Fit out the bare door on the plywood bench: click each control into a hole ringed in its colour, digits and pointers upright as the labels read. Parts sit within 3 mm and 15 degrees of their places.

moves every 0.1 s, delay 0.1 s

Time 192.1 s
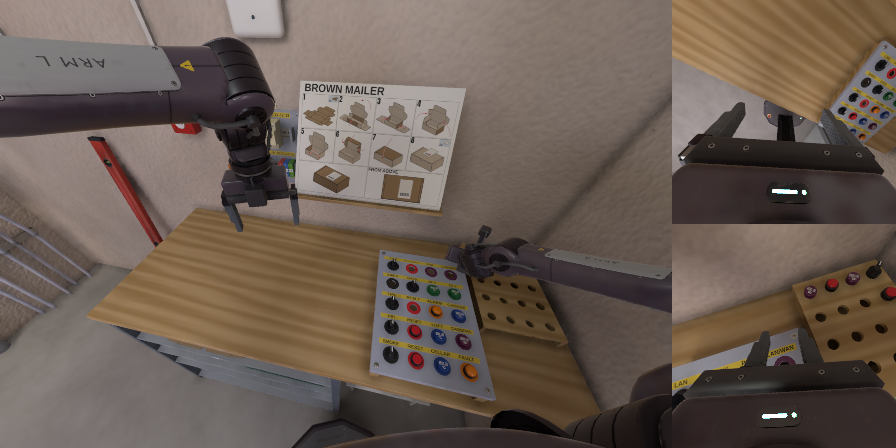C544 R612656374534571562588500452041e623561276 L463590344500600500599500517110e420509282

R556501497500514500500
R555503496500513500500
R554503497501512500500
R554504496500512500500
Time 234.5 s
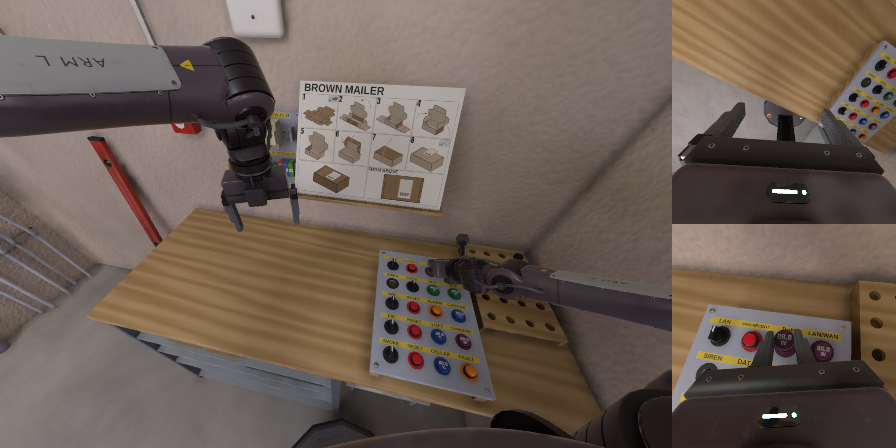C544 R584659370499571571600500502027e624562273 L463589344500600500599500517110e420509282

R499507498
R499509499
R499509500
R499512499
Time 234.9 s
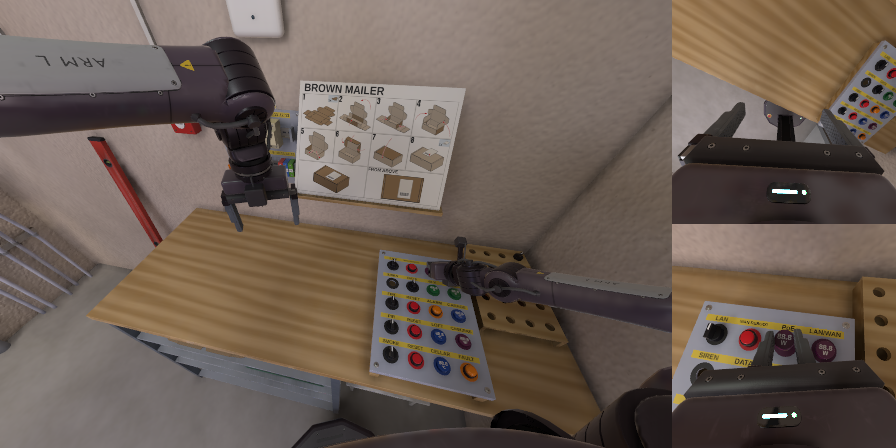C544 R584663370499571571600500502027e623563275 L463589344500600500599500517110e420509282

R499513499
R499513498
R499513498
R499513499
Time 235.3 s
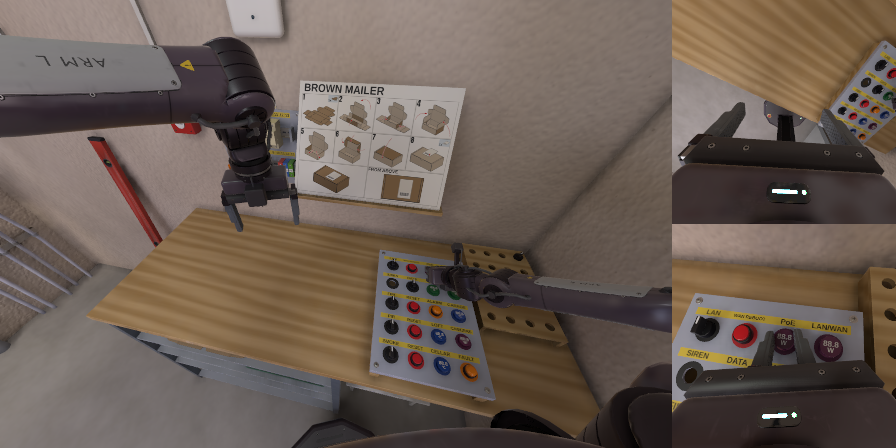C544 R584668370499570572600500502027e622565279 L463589344500600500599500517110e420509282

R499517498
R499519498
hold
hold
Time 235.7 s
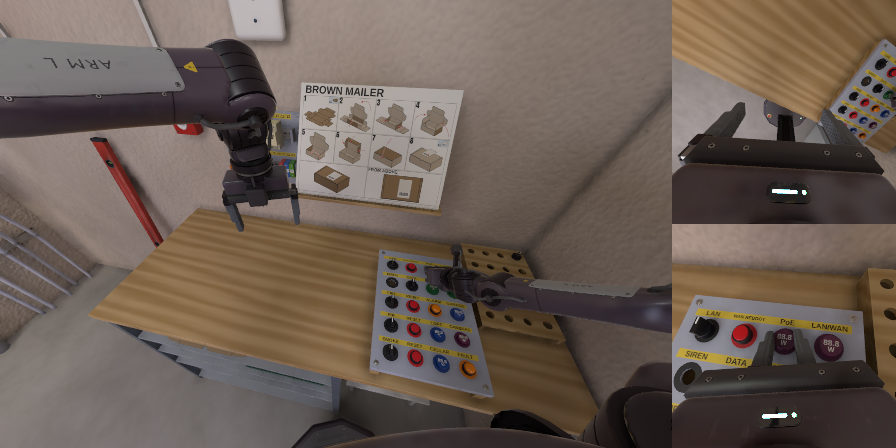C544 R584669373499568573600500501027e622567282 L463589346500600500599500517110e421510285

hold
R499510498
R499502499
R499499499
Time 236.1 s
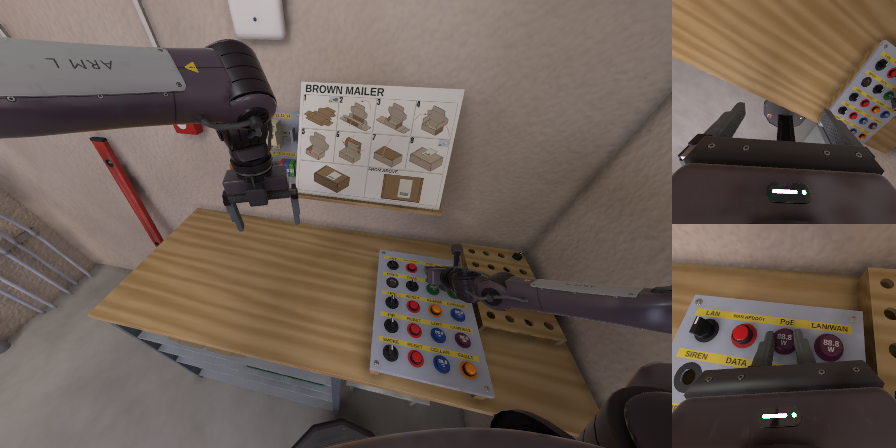C544 R584668371499570572600500501027e622566279 L463590345500600500599500517110e421510283

R498496499
hold
hold
hold
